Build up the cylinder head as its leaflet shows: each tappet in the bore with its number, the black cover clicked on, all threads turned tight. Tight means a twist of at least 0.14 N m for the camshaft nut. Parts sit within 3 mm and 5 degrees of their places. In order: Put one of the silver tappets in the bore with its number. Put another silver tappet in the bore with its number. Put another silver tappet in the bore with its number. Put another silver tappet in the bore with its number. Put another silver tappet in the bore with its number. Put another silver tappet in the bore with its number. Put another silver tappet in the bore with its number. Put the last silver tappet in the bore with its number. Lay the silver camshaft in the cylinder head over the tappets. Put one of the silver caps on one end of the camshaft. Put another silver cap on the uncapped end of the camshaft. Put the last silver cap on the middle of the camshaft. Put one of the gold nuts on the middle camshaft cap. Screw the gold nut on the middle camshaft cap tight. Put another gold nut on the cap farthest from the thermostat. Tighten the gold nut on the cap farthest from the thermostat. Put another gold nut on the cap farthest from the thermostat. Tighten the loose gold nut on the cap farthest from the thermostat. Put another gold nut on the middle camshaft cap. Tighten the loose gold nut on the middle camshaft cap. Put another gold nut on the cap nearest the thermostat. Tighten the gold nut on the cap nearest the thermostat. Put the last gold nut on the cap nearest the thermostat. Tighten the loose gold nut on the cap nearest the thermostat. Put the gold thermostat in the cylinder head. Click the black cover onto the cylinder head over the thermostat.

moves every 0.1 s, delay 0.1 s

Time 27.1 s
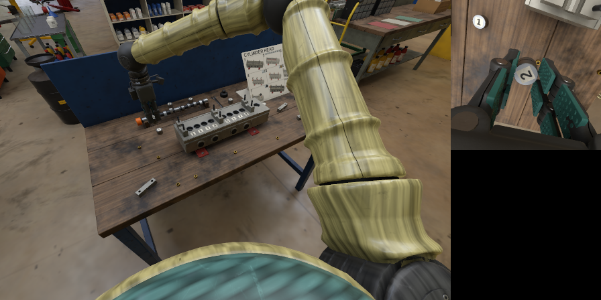C547 R428613409499600501551501414027e537515371

R556477515e551490496
R557480516e551492495
R557487516e549496495
R550503514499499499500e541503497
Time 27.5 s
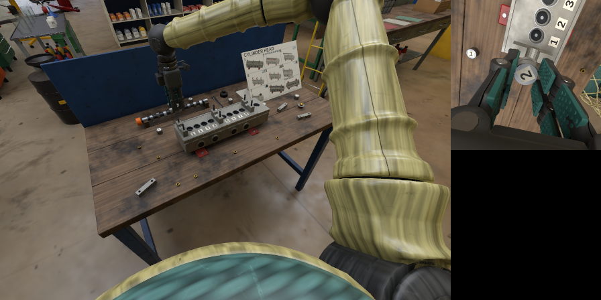C547 R450605415499600501551501414027e554512370

R540517512e530509500
R522525507e515511503
R508524503e504509504
R500515500
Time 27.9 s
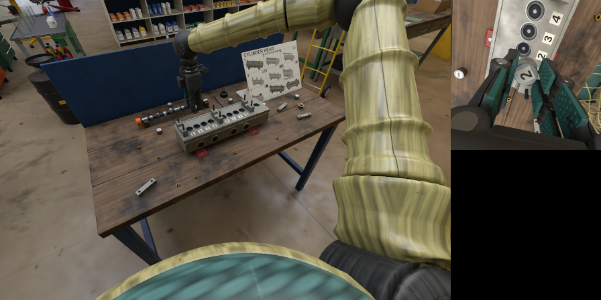C547 R464612419500600500552500414027e568515369

R499505499
hold
hold
R500492499
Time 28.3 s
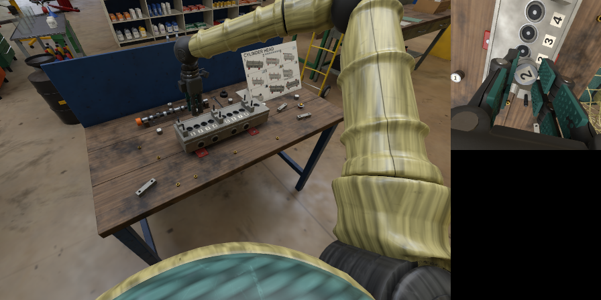C547 R464615419500600500552500414027e567516370

R499488499
R498501500
R498519502
R497531504e495516508
